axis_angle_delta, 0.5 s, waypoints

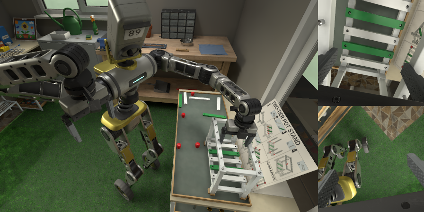R 247 -319 474, 0 0 -100, 0 -100 0, 110. L 586 103 225, 1 -2 -100, 86 52 0, 102. Base. Camera 612 -463 844, -48 59 -66, 78 62 -1

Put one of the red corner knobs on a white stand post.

right position: 0.0 0.0 0.0
left position: 0.0 0.0 -0.2; gripper: 8.8
base: 0.0 0.0 0.0
